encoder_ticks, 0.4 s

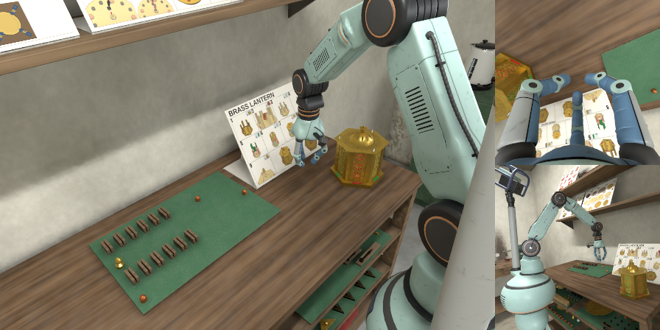R joints 20 27 103 1 45 -56, 462 -177 994, 1 -2 -100, 82 57 0, 27, tips 0 -21 147, 19 11 147, -18 11 147. Torso joints 312. Base. Camera -62 533 1587, 61 -55 -57, -69 -72 -5
2281,2354,3219,2062,2557,1411,27,0,-21,147,19,11,147,-18,11,147,312,0,0,2048

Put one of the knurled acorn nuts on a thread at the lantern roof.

2149,2355,3259,2057,2516,1523,27,0,-21,147,19,11,147,-18,11,147,312,0,0,2048
